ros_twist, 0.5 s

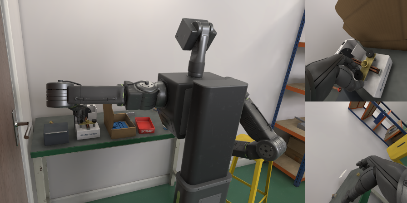R 289 -261 90, 96 28 5, 28 -96 4, 81, tips 13 -10 103, 18 89 104, 3 90 105, -11 90 102, -24 88 86. L 481 410 99, 0 0 -100, -88 48 0, 27, tips 13 -20 105, 20 -60 105, 6 -59 105, -9 -33 55, -18 -33 49. Base. Camera -693 540 653, 85 -41 -34, -40 -91 8

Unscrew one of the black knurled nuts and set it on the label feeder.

right_twist: {linear: {x: 0.000, y: 0.000, z: 0.000}, angular: {x: 0.00, y: 0.00, z: 0.00}}
right_gripper: {position: 0.081}
right_thumb: {thumb_x: 0.000, thumb_y: 0.000, thumb_z: 0.000}
right_index: {index_x: 0.000, index_y: 0.000, index_z: 0.000}
right_middle: {middle_x: 0.000, middle_y: 0.000, middle_z: 0.000}
right_ring: {ring_x: 0.000, ring_y: 0.000, ring_z: 0.000}
right_little: {little_x: 0.000, little_y: 0.000, little_z: 0.000}
left_twist: {linear: {x: 0.000, y: -0.005, z: 0.003}, angular: {x: 0.00, y: 0.00, z: 0.18}}
left_gripper: {position: 0.003}
left_thumb: {thumb_x: 0.005, thumb_y: -0.043, thumb_z: -0.016}
left_index: {index_x: -0.002, index_y: 0.020, index_z: -0.006}
left_middle: {middle_x: -0.002, middle_y: 0.020, middle_z: -0.007}
left_ring: {ring_x: 0.000, ring_y: -0.001, ring_z: -0.003}
left_little: {little_x: 0.000, little_y: 0.000, little_z: -0.003}
cmd_vel: {linear: {x: 0.000, y: 0.000}, angular: {z: 0.000}}
